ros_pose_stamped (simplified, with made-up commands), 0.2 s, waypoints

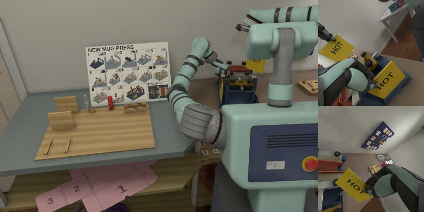R 584 -122 248, 0 0 -100, 50 -86 0, 0, tips 13 33 104, 18 44 106, 4 46 105. L 594 37 113, -6 -8 -100, 23 97 -9, 0, tips 12 -34 104, 17 -45 105, 3 -45 105. Base. Camera -501 357 688, 84 0 -54, -2 -100 -3
right_pose: {position: {x: 0.5837, y: -0.1224, z: 0.2483}, orientation: {x: 0.965, y: 0.262, z: 0.000, w: 0.000}}
right_gripper: {position: 0.0000}
right_thumb: {thumb_x: 0.0130, thumb_y: 0.0334, thumb_z: 0.1044}
right_index: {index_x: 0.0184, index_y: 0.0442, index_z: 0.1060}
right_middle: {middle_x: 0.0039, middle_y: 0.0458, middle_z: 0.1047}
left_pose: {position: {x: 0.5938, y: 0.0371, z: 0.1131}, orientation: {x: -0.115, y: -0.992, z: 0.041, w: 0.025}}
left_gripper: {position: 0.0000}
left_thumb: {thumb_x: 0.0125, thumb_y: -0.0335, thumb_z: 0.1039}
left_index: {index_x: 0.0167, index_y: -0.0451, index_z: 0.1051}
left_middle: {middle_x: 0.0033, middle_y: -0.0450, middle_z: 0.1050}
base: {forward: 0.0000, left: 0.0000, turn_left: 0.000}

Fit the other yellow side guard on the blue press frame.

right_pose: {position: {x: 0.5837, y: -0.1223, z: 0.2487}, orientation: {x: 0.965, y: 0.261, z: 0.001, w: 0.000}}
right_gripper: {position: 0.0005}
right_thumb: {thumb_x: 0.0157, thumb_y: 0.0493, thumb_z: 0.0978}
right_index: {index_x: 0.0167, index_y: 0.0323, index_z: 0.1011}
right_middle: {middle_x: 0.0040, middle_y: 0.0415, middle_z: 0.1027}
left_pose: {position: {x: 0.5942, y: 0.0371, z: 0.1099}, orientation: {x: -0.115, y: -0.992, z: 0.041, w: 0.025}}
left_thumb: {thumb_x: 0.0136, thumb_y: -0.0475, thumb_z: 0.0982}
left_index: {index_x: 0.0165, index_y: -0.0351, index_z: 0.1010}
left_middle: {middle_x: 0.0034, middle_y: -0.0406, middle_z: 0.1028}
